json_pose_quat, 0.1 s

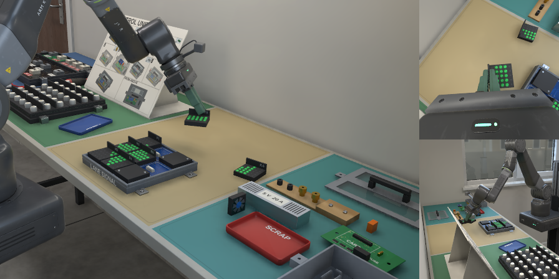R 639 -82 924, 27 -48 -84, -88 -48 -1, 3. Base. Camera -304 -827 1327, 74 56 -38, 62 -79 5
{"arm": {"position": [0.639, -0.082, 0.924], "rotation": [0.143, 0.824, -0.491, 0.246], "gripper": 0.003}, "base": [0.000, 0.000, 0.000]}

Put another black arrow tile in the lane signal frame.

{"arm": {"position": [0.577, -0.098, 0.925], "rotation": [0.169, 0.765, -0.577, 0.229], "gripper": 0.000}}
